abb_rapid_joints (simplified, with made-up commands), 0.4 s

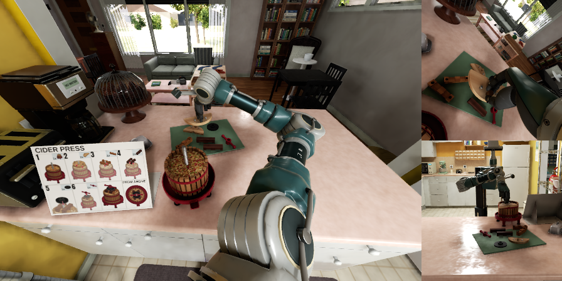R joints 127 102 -109 112 57 -88 53, 406 -541 235, 1 -3 -100, 67 -74 3, 8, tips 15 36 124, 24 59 125, 7 59 125, -10 43 56, -22 42 51. Torso joints 768. Base. Head -61 41. Camera 92 -80 590, 37 -65 -66, -87 -49 0
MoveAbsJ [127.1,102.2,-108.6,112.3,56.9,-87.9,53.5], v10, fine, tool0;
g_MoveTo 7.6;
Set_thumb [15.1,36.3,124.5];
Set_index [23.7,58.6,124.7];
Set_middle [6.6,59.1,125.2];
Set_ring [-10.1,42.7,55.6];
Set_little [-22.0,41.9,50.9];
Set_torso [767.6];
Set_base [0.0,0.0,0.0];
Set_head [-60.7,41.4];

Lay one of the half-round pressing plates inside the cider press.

MoveAbsJ [128.5,106.0,-103.1,114.7,64.0,-87.2,38.6], v80, fine, tool0;
g_MoveTo 0.0;
Set_thumb [15.2,47.9,120.5];
Set_index [22.6,53.3,122.9];
Set_middle [6.2,51.5,121.5];
Set_ring [-10.6,42.2,56.1];
Set_little [-21.4,41.3,51.4];
Set_base [0.1,0.1,0.0];
